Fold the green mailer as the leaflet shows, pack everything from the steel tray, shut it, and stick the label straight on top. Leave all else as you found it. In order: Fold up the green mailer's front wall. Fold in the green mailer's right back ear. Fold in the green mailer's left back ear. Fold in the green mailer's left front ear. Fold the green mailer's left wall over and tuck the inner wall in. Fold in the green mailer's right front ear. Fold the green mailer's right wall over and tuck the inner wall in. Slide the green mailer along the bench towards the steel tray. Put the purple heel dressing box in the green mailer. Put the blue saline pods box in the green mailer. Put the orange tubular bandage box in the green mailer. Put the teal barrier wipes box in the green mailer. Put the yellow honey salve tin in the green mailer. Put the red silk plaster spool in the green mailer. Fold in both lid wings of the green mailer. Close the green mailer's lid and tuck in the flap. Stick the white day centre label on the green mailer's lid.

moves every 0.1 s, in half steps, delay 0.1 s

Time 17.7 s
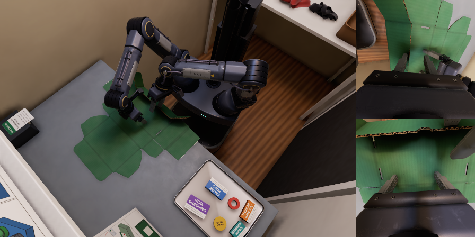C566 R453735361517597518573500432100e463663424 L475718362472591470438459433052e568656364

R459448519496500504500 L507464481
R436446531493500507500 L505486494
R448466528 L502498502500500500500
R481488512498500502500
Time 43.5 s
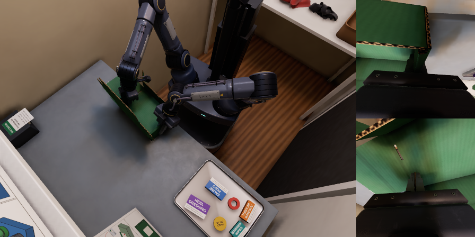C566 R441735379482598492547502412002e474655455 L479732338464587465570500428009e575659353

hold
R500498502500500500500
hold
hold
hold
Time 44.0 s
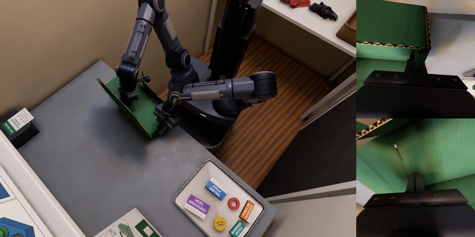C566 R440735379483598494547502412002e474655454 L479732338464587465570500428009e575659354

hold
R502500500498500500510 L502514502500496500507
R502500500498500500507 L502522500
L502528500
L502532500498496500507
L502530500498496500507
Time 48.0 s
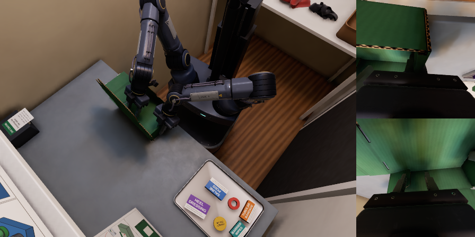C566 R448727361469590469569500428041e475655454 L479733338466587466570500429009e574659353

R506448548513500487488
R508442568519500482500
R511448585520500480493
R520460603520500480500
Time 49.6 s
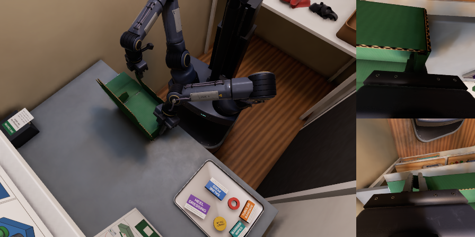C566 R450728412500600499569499428013e488660482 L479733338466588466570500429009e574659353

R467498410
R498498402
R535498411
R566498426
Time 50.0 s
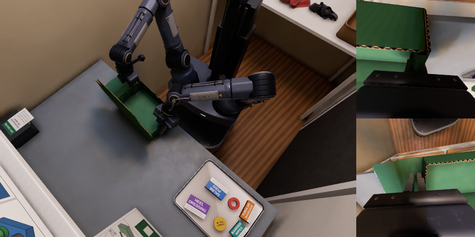C566 R444728396501600500569500428008e479656465 L480733338466588465571500430009e574659353

R583498455
R585500481
R560500499
R532500503
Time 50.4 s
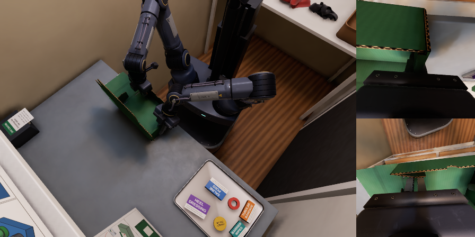C566 R461728386500600500569500428008e477655461 L479733338466588466571500429009e574659353

R504476500496500502500
R490436499494500504500
R477418514489500511500
R465434541485500515500
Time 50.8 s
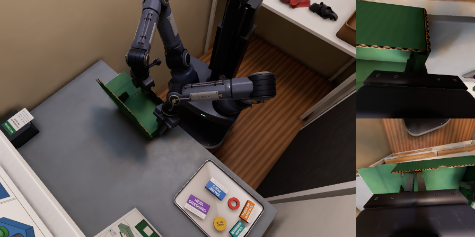C566 R461720386497600496569499428008e478656464 L479733338466588466570500429009e574659353

R458458570483500517500
R457482586483500517500
R459500590484500519500e545544607
R459512594482500522500
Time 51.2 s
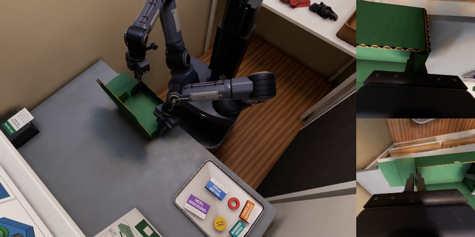C566 R453713400485598484569499428008e484660481 L479733338466588466570500429009e574659353

R467530585482500520500
R472552579482502520500
R480568570484502519500
R483572568484500519500
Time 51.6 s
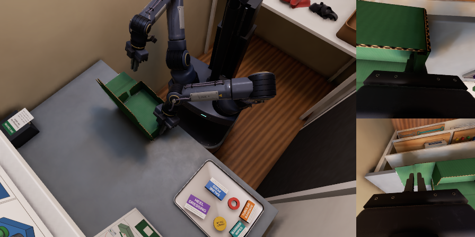C566 R446719416473592472569499428008e496672502 L479733338466588466570500429009e574660353

R488558553487500515500
R494530525
hold
hold
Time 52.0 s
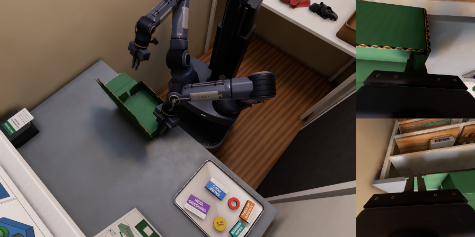C566 R444730426464586464569499428008e506684513 L479733338466588466570500429009e574660353

R502498500
R498514498498500502500e496506504
R489544493495500506500e497506506
R481564486493498509500
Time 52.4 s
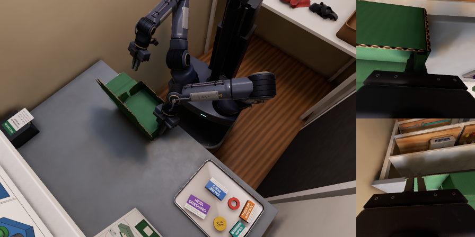C566 R443732426463585464569500428008e505684513 L479733338466588466570500429009e574660353

R476566482493498509500
R472544476495498506500
R467514469496500504500
R471482468
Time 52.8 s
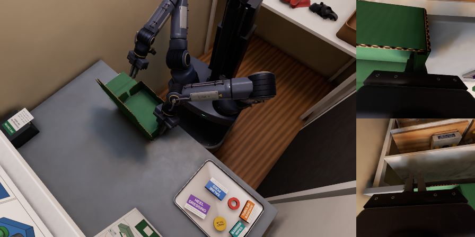C566 R439743422460582460570500429008e503681511 L479733338466588466570500429009e574659353

R484456477
R499440486
R507434485
R513438483500500498500e488504501
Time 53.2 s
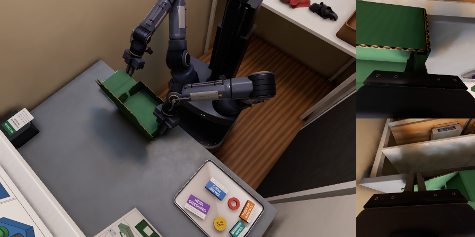C566 R435734417459581459570500428008e499677508 L479733338466588466571500430009e574659353

R516440479
R518440476502500498505
R520442476504500498500
R522442476504500496512
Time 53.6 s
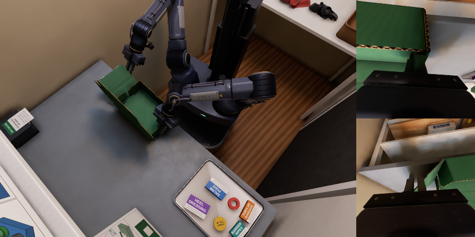C566 R439722413460583461570500428008e497677507 L479733338466588466572501430009e574659353

R524444476503500494500
R526446472503500494523
R525450468504500496500
R527456462504500496515
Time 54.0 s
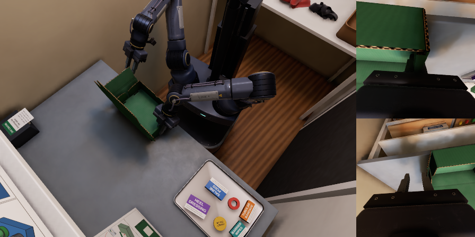C566 R444711408463585463570499428032e494673502 L479733338466588466572501430009e574659353

R526470454 L500512500
R520488446500500500512
R509508441
R499524440500500500505
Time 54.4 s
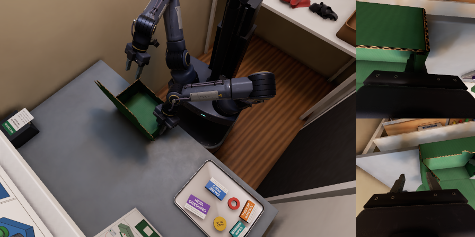C566 R448706398464586464570500428058e490667495 L479733338466588466572500430009e574659353

R493534442
R488540451500500500503
R484546455
R479546460
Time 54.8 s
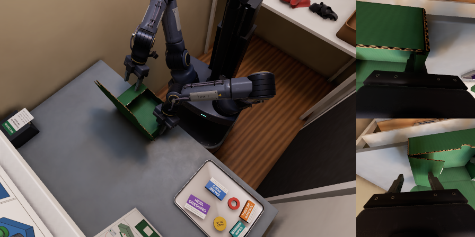C566 R446713387464587465570500428065e486662485 L479733338466588465572500430009e574659353

R475544466498500500500
R472544472498500500493
R472546478
R475552486500500502480
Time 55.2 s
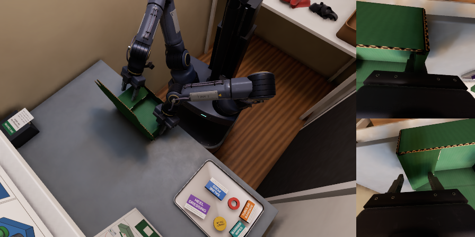C566 R442721381465586464570499429065e483658476 L479733338466588465572500430009e574659353

R479556492
R482542499500500500474
R487516507
R491496509500502502484
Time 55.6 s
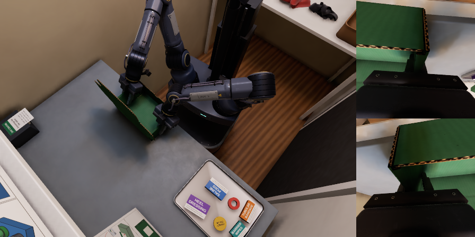C566 R437732378465586464570499429032e481657470 L479733338466588465572500430009e574659353

R491490509502502502500
R492498505502500502490
R496512502
R500518502
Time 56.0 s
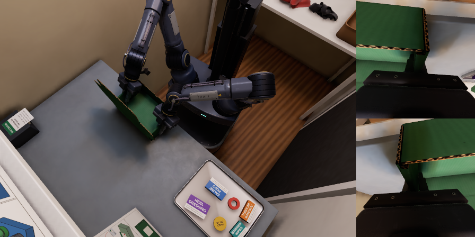C566 R436731379465586463570499429015e481657471 L479733339466588465572500430009e574659353

hold
R500512502502502500493
R500510502502502500493
R502510500502502500495
